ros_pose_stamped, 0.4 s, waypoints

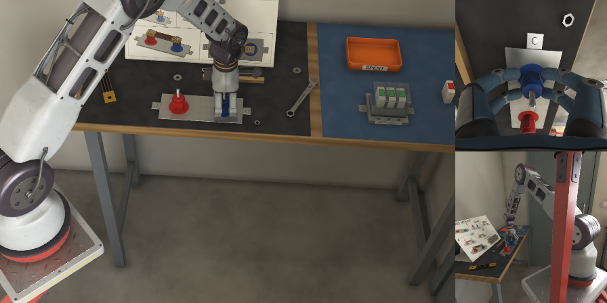R 848 66 869, 0 -1 -100, -60 -80 0, 29, tips 19 -23 130, 18 23 130, -18 23 130, -18 -22 130. Base. Camera 115 -784 2095, 41 46 -78, 77 -63 3
pose: {position: {x: 0.8478, y: 0.0662, z: 0.8692}, orientation: {x: 0.948, y: -0.317, z: 0.001, w: 0.002}}
gripper: {position: 0.0294}
thumb: {thumb_x: 0.0190, thumb_y: -0.0225, thumb_z: 0.1300}
index: {index_x: 0.0184, index_y: 0.0229, index_z: 0.1302}
middle: {middle_x: -0.0184, middle_y: 0.0225, middle_z: 0.1304}
ring: {ring_x: -0.0184, ring_y: -0.0224, ring_z: 0.1298}
base: {forward: 0.0000, left: 0.0000, turn_left: 0.000}

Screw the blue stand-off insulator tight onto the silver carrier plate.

pose: {position: {x: 0.8473, y: 0.0666, z: 0.8692}, orientation: {x: 0.994, y: 0.112, z: 0.002, w: 0.002}}
gripper: {position: 0.0285}
thumb: {thumb_x: 0.0190, thumb_y: -0.0219, thumb_z: 0.1297}
index: {index_x: 0.0184, index_y: 0.0223, index_z: 0.1302}
middle: {middle_x: -0.0184, middle_y: 0.0223, middle_z: 0.1303}
ring: {ring_x: -0.0184, ring_y: -0.0219, ring_z: 0.1300}
base: {forward: -0.0001, left: 0.0000, turn_left: 0.000}
